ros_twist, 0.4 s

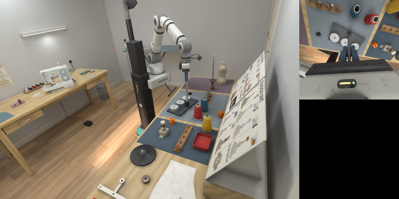R -110 -556 1040, 0 0 -100, -77 -64 0, 13. Base. Camera -890 -1277 1493, 47 74 -48, 79 -59 -15

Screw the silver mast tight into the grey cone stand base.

twist: {linear: {x: -0.002, y: 0.001, z: -0.001}, angular: {x: 0.00, y: 0.02, z: -1.68}}
gripper: {position: 0.000}
cmd_vel: {linear: {x: 0.000, y: 0.000}, angular: {z: 0.000}}
